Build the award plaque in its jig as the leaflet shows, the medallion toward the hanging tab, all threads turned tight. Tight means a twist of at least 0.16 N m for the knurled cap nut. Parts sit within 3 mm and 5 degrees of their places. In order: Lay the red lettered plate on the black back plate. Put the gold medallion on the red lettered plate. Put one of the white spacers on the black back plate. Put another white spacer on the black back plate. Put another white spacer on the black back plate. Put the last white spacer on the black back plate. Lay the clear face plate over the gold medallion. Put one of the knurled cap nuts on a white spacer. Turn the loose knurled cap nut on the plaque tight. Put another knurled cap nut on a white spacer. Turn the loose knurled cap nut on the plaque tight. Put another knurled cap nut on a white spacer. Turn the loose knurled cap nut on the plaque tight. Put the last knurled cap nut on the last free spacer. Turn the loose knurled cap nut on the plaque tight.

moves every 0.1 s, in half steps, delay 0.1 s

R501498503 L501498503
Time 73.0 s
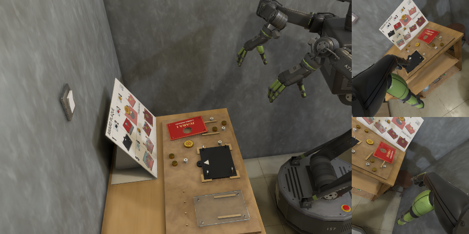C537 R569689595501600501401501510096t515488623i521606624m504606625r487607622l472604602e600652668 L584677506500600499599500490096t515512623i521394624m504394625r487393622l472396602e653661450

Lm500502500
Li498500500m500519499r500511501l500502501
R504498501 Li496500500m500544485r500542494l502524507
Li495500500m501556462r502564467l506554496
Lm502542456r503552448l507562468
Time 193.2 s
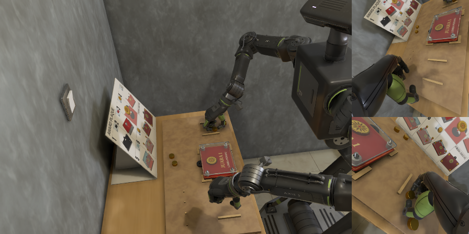C537 R520747549500600500402500478013t517527606i517567607m506543573r490540565l479539559e572675623 L516717421500600500572501431021t517479607i517428608m506456574r490460567l478461560e598652369

Rt500506500i500496501m500500501l500500501
Rt501501500i500499501r500500502
Rt500498499i500499499
Rt501500498i501497498m500500498r500500498l500501498
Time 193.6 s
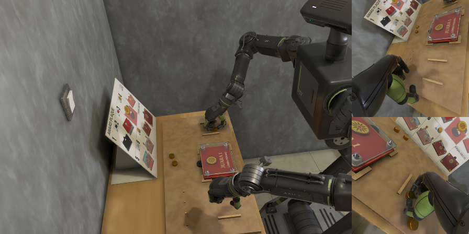C537 R520747549500600500402500478010t517529606i518565608m506543574r490540566l479539559e572675623 L516717420500600500572501431021t517479607i517428608m506456574r490460567l478461560e598652369

R502498501t500503498i501495497m500500497r500500497l501500497
R502492501m500500497
R502484501t500506499i501494499m500500497r500500497l501500497
R502464501500492500500m500500497r500500497
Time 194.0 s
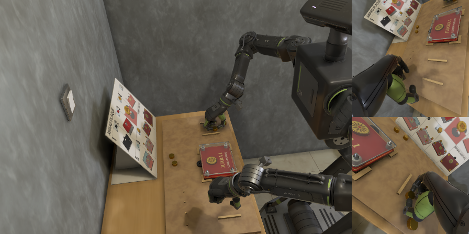C537 R519746549500600500402500478008t517530606i518563607m506543571r490540563l479539556e572675623 L516717421500600500572500431021t517479607i517428608m506456574r490460567l478461560e598652369

R501444498500484500500m500500497l500500498
R494434481500476500500t501507498i501494498m500500497r500500497l500500498
R483438461500470500500m500500497l500500498
R472460438500466500500
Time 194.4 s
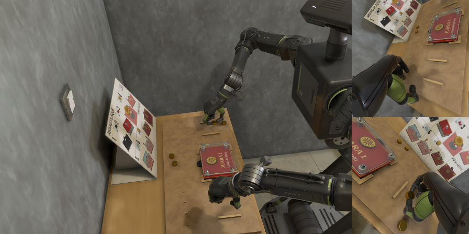C537 R518734545500600500408500462008t517530606i518563608m506543567r491540559l479539554e571669623 L516717421500600500572501431021t517479607i517428608m506456574r490460567l478461560e598652369

R463484421500466500500i501493497m500500497r500501498l500501498
R461496414500468500500
R461496414498466499500
R465496419498466499500m500501499r499501499l500501499e439494442
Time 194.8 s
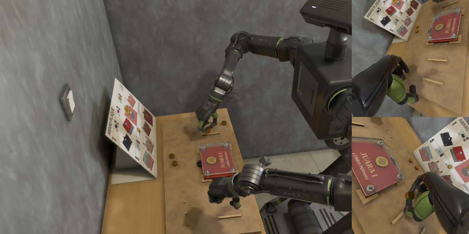C537 R509732527501600500421500439008t518530607i518563608m506543564r491541558l479540552e556670612 L516717420500600500572500431021t517479607i517428608m506456574r490460567l478461560e598652369

R469498427499468502500e446490445
R477510446499474502500e464502457
R485520468499482502500m500501499r500501499l500501499e478510470
R494516487499490502500
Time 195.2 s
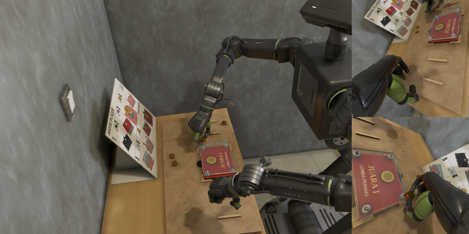C537 R503734514500600500434500425008t518530607i518563608m506545563r490542557l478541551e547670602 L516717420500600500572501431021t517479607i517428608m506456574r490460567l478461560e598652369

hold
hold
hold
hold
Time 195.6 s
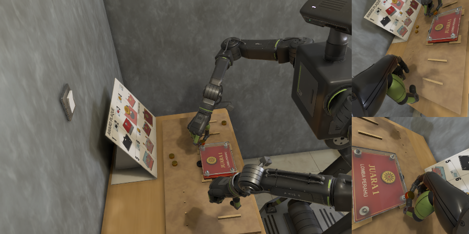C537 R503735514500600500435500424009t518530607i518563608m506545563r490542556l478542550e547670602 L516717420500600500572501431021t517479607i517428608m506456574r490460567l478461560e598652369

R502502501
R502506501
R502508501
R502506501
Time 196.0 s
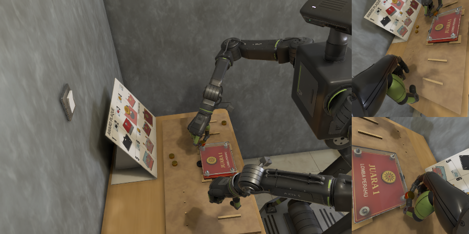C537 R503737514500600500435500424009t518530607i518563608m506545563r490542556l478542550e547671601 L516717420500600500572501431021t517479607i517428608m506456574r490460567l478461560e598652369

R504506501
R503504503
R501504503
hold
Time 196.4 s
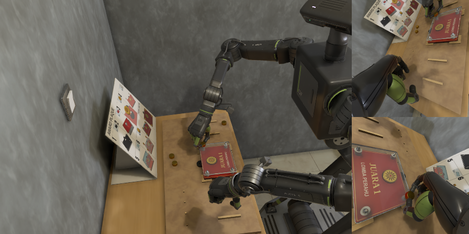C537 R503738514500600500435500424009t518530607i518563608m506545563r490542556l478542550e547672601 L516717420500600500572501431021t517479607i517428608m506456574r490460567l478461560e598652369

R502502501
hold
R501502503
hold
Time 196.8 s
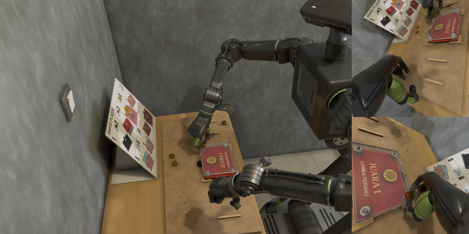C537 R503739514500600500435500424009t518530607i518563608m506545563r490542556l478542550e547672601 L516717420500600500572501431021t517479607i517428608m506456574r490460567l478461560e598652369

R502498501
hold
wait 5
R503498503501516498500
R503498503501540498500
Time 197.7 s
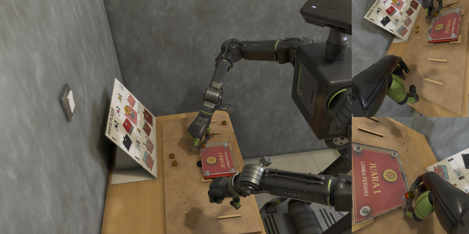C537 R503739514500600500432500427009t518530607i518563608m506545563r490542556l478542550e547672601 L516717420500600500572501431021t517479607i517428608m506456574r490460567l478461560e598652369

R505500504501568498500e497538482
R505500504500592500500
R505500504499606502500
R505500504499610502500
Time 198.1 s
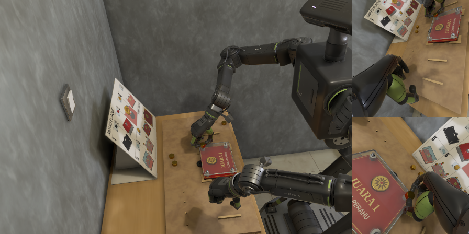C537 R503739514501600500402500482009t517530607i518563608m506545563r490542556l478542550e545681594 L516717420500600500572501431021t517479607i517428608m506456574r490460567l478461560e598652369

R508500502498610499500e466526411
R508500501501610498500e457490404
R508500501501610496500e455460399
R508500501501608498500e461450399
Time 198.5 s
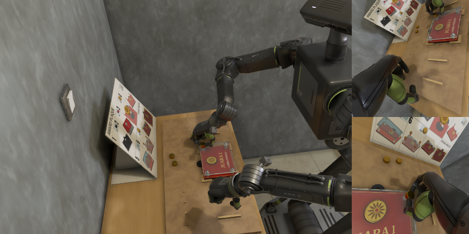C537 R504739514500600499420501561009t518530607i518563608m506545563r490542556l478542550e537680574 L516717420500600500572501431021t517479607i517428608m506456574r490460567l478461560e598652369

R508500501503608499500e471452407
R509500499501610498500e479452409
R507500498501610498500e488454420
R505498497499606497500e493460430
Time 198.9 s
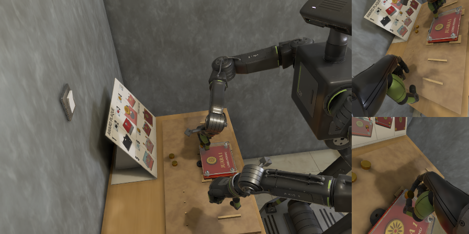C537 R504739514500600500491500600009t518530606i519563608m506545563r490542556l478542550e532670556 L516717420500600500572501431021t517479607i517428608m506456574r490460567l478461560e598652369

R504498499498576499500e496474453
R504498501500534500500
hold
hold
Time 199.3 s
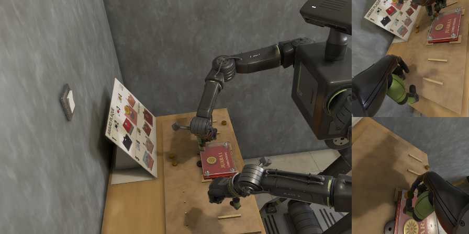C537 R504739513500600501525500597009t518530607i519563608m506545562r490542556l478542550e532666550 L516717420500600500572501431021t517479607i517428608m506456574r490460567l478461560e598652369

hold
R501498503498514499500e499494489
R497498501498538499500
R496498501498568499500t500505498r500501499
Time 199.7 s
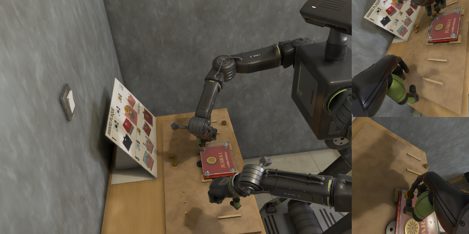C537 R504739513500600500538500592009t517530607i518563608m506545562r490542556l478542550e532666549 L516717420500600500572501431021t517479607i517428608m506456574r490460567l478461560e598652369

R497500501498592499500t500503498i500495497
R497500501500606500500t501504499i501494497
R499500502500608500500t501505498
R501500504498608499500i501493497
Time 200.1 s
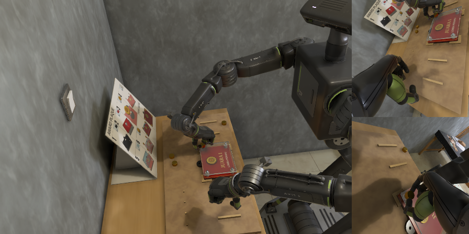C537 R503739513500600501591500541009t517530607i518563607m506545562r490543556l478542550e533671548 L516717420500600500572501431021t517479607i517428608m506456574r490460567l478461560e598652369

R501498504498608499500t501506498e500508559
R501498504498610499500
R501498504497608501500
R501498504497608501500e519518609
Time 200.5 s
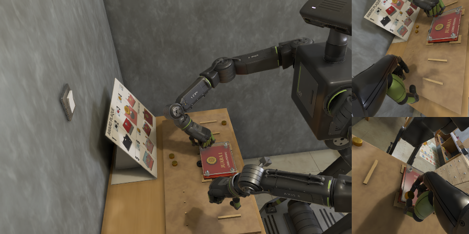C537 R503739513500600501592500461009t517530607i518563607m506545562r490543556l478542550e533673565 L516717420500600500572501431021t517479607i517428608m506456574r490460567l478461560e598652369

R502498507498610499500
R502498507498610499500
R503498505497608501500
R505496504497576501500
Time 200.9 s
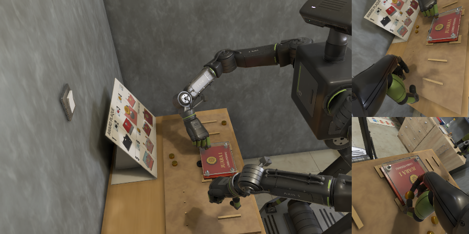C537 R503739513501600501534501406009t516530607i518563608m506545562r490543556l478542550e540674588 L516717420500600500572501431021t517479607i517428608m506456574r490460567l478461560e598652369

R505496504497530501500
hold
R504498501499500502500
hold
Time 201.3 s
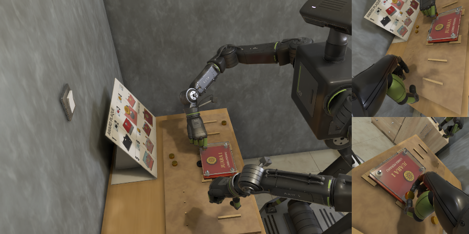C537 R503739513501600500520500402009t516530607i518563608m506545562r490543556l478542550e542674592 L516717420500600501572501431021t517479607i517428608m506456574r490460567l478461560e598652369

hold
Rt502505498i501494497
R504498501499496502500t501502499i500497499
R503498503499494502500t500499500i500501500
R503498503500480500500t500497500i500503500
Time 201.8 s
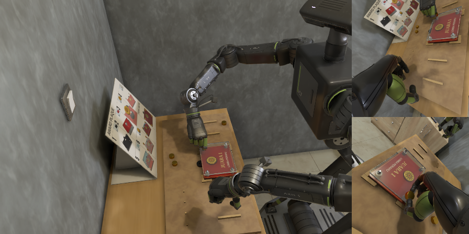C537 R503739513500600500521500402009t516530607i518563608m506545562r490543556l478542550e542674592 L516717420500600500572501431021t517479607i517428608m506456574r490460567l478461560e598652369

R504496501500458500500t499495501i499504500
R504496501501430503500t500494500i500505500m500499504r500499502l500500502
R502494501501404503500t500497500m500499506r500498506l500499503
R503494499500392500500t501499499i500502500r500499504l501498506
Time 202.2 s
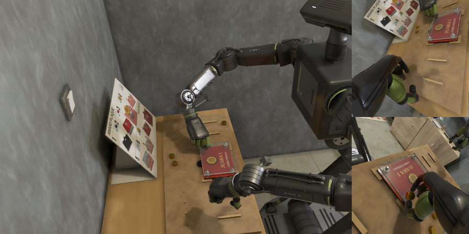C537 R503739514500600501558501418017t516524607i517568608m506544564r490542557l478542551e537675579 L516717420500600500572501431021t517479607i517428608m506456574r490460567l478461560e598652369

R503496499500388500500t501501499m500500506r500499507l500499503
R504498501501386503500m500500506l501498504
R506496502501386503500r500499505l501498503
R506496502504386501500
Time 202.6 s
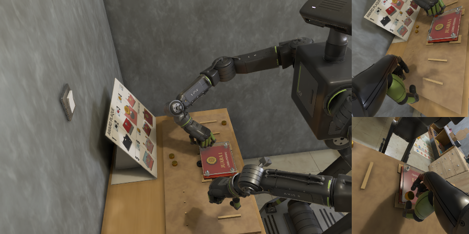C537 R503738513500600499599500489017t517524606i517569608m506544572r490541564l479539556e533673557 L516717420500600500572501431021t517479607i517428608m506456574r490460567l478461560e598652369

R503496503503384503500m500500501l500500502
R501496503501386503500
R503498503501386503500e495458475
R503498505503388503500
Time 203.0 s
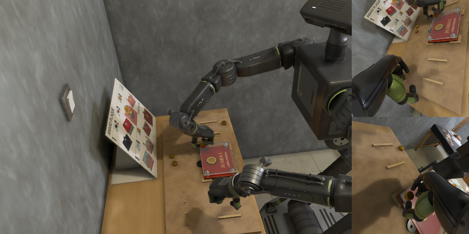C537 R504738513500600499573501569017t517525606i517569608m506544574r490540566l479539559e532667548 L516717420500600500572501431021t517479607i517428608m506456574r490460567l478461560e598652369

R503496505503386503500
R503498505502388501500
R503498505500388500500
R501498504500388500500
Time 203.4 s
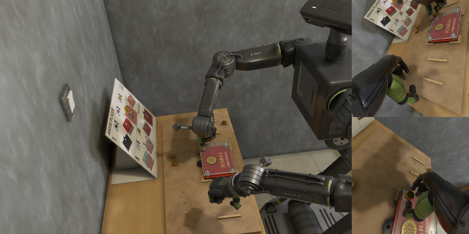C537 R504738514500600500496500600017t517525606i517569608m506544574r490540566l479539559e531658553 L516717420500600500572501431021t517479607i517428608m506456574r490460567l478461560e598652369

R501496503502386501500e502466551
R501496503501388503500e506476567
R499496502499388502500
R499498502500388500500
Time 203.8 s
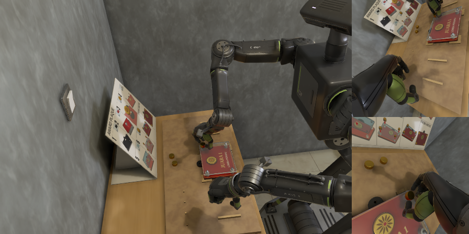C537 R504738514500600500421500562017t517525606i517569608m506544574r490540566l479539559e533651567 L516717420500600500572501431021t517479607i517428608m506456574r490460567l478461560e598652369

R499498502500388500500
R499498502499390502500
R499500502499390502500e530498588
R499502502500396500500
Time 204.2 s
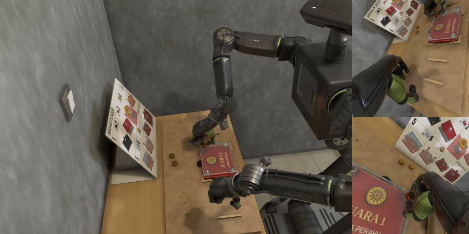C537 R504738514501600501402501482017t517525606i517569608m506544574r490540566l479539559e538648585 L516717420500600500572501431021t517479607i517428608m506456574r490460567l478461560e598652369

R497502501500404500500
R498500499497420501500e504448482
R498498499497452501500
R497496501
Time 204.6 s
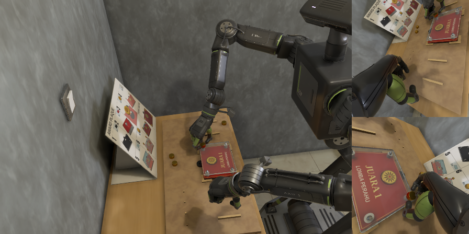C537 R504739514500600501434501425017t517525606i517569608m506544574r490540566l479539559e540639585 L516717420500600500572501431021t517479607i517428608m506456574r490460567l478461560e598652369

hold
hold
hold
Rt500501500i500498499
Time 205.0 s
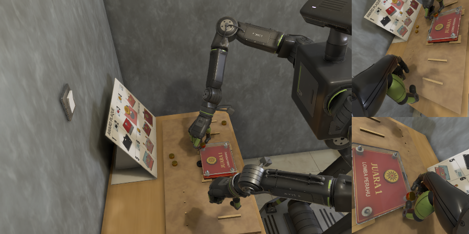C537 R504739514500600500435501424017t517525606i517569608m506544574r490540566l479539559e540639585 L516717420500600500572501431021t517479607i517428608m506456574r490460567l478461560e598652369

R499498502t501505500i501494499e500508506
hold
R501498504499502502500i500495500
R501500504499506502500t499497500i500496500e501518511
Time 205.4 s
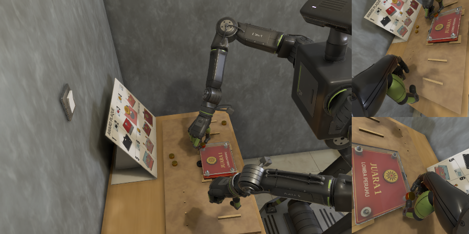C537 R503739514500600500435500424011t518528606i518564607m506544574r490540566l479539559e540641586 L516717420500600500572501431021t517479607i517428608m506456574r490460567l478461560e598652369

R501500503500518500500t500499499i500499499e503540524
R503500503501538498500t500502498i501497498m500500497r500500497l500501498
R504500506498566499500t500505498i500497498l501500497
R503498505498594499500m500500497r500500497l501501497
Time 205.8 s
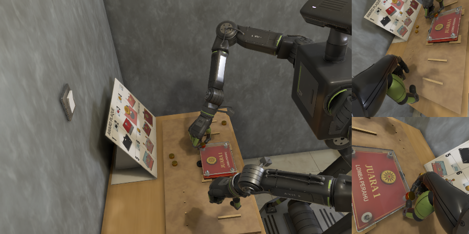C537 R503739514501600501420501439010t517528605i518563607m506544572r490540564l478539558e540651591 L516717420500600500572501431021t517479607i517428608m506456574r490460567l478461560e598652369

R503498505498610499500i500496499m500500497r500500497l501501498
R503498503500614500500t500504499i501493498m500500497r500500497l501500498
R503500503500614500500m500500497r500500497l500500498
R503500503500614500500t500504499m500500497r500500497l500500498e473524407
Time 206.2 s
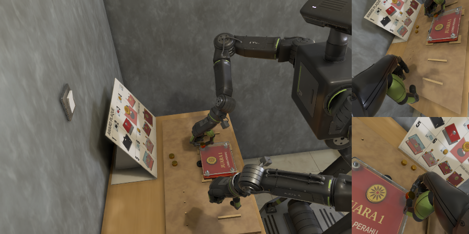C537 R503739514500600499401501517009t517530606i518563607m506544569r490540561l479540555e535660578 L516717420500600500572501431021t517479607i517428608m506456574r490460567l478461560e598652369

R503500503501612498500m500500497l500500498
R504500501501614498500m500500497r500501497l500501498
R504502501501614498500
R504502501501612498500m500501498l500501499e496510423
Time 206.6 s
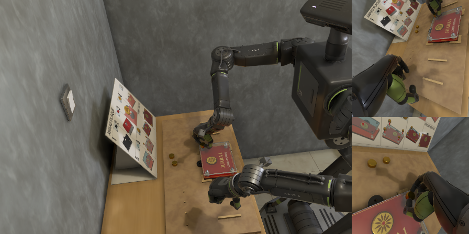C537 R503739514500600499449500586009t517530607i518563607m506544565r491541558l479540552e532667561 L516717420500600500572501431021t517479607i517428608m506456574r490460567l478461560e598652369

R504502499501610498500m500501498r499501499l500501499e498486428
R504502499499614497500e501492439
R503500499498614499500e503506453
R501500498498612499500r500502499
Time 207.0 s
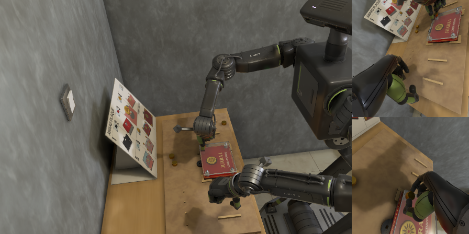C537 R503739514500600500531500595009t518530607i518563607m506545563r490542557l478542551e532665548 L516717420500600500572501431021t517479607i517428608m506456574r490460567l478461560e598652369

R501500498498612499500
R500502500498612499500
R500502500497614501500
R500502500499612502500
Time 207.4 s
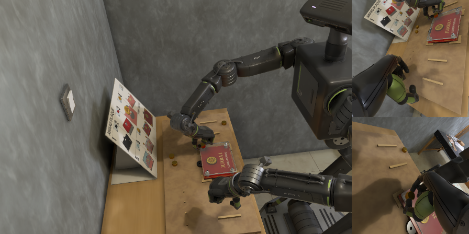C537 R503739513501600500592499539009t518530606i518563607m506545563r490543556l478542551e533671550 L516717420500600500572501431021t517479607i517428608m506456574r490460567l478461560e598652369

R499502502500614500500
R499500502497614501500
R499500504497614501500
R499500504497614501500
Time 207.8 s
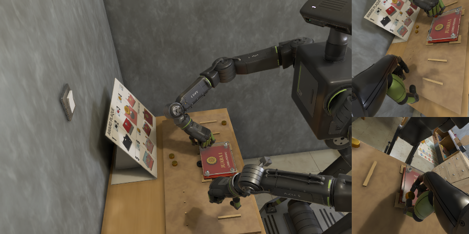C537 R503739513500600501590500456009t517530607i518563607m506545563r490543556l478542551e534674570 L516717420500600500572501431021t517479607i517428608m506456574r490460567l478461560e598652369

R499500504499612502500
R498500506499612502500
R498500506497584501500
R499498504497538501500
